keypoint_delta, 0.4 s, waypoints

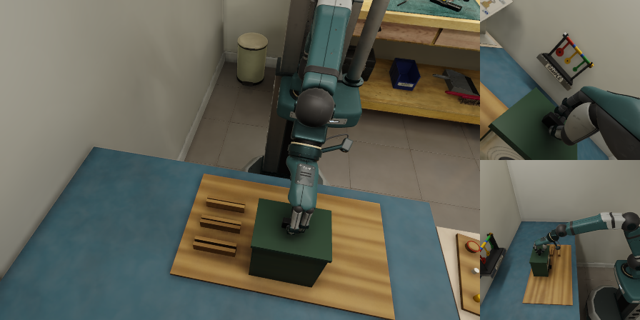R 129 556 307, -10 98 -18, -18 -20 -96, 8, tips 15 35 124, 25 58 126, 7 58 125. Base. Camera 757, 2 76 65, 100 -3 0

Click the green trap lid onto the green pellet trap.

R500519498499499495502503510t504530486i496484494m498485493 B500500500
